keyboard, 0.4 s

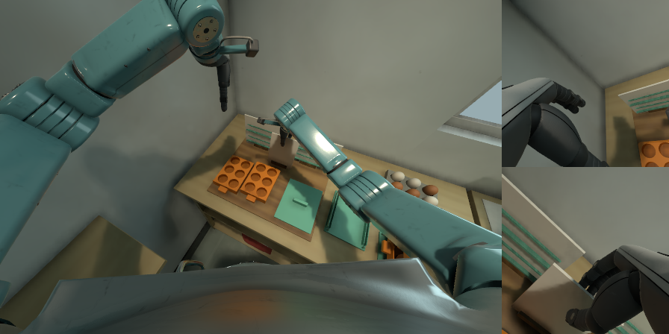R 140 500 486, -2 100 -3, 45 3 89, 27, tips 15 26 124, 21 68 125, 4 68 125. L -72 261 431, 0 100 0, 6 0 -100, 96, tips 15 12 123, 21 -106 124, 4 -106 125. Base. Head -3 55. Camera 674, 0 82 58, 100 0 0

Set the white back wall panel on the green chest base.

R> x11 thumb 0 5 0 index 0 -5 0 middle 0 -5 0
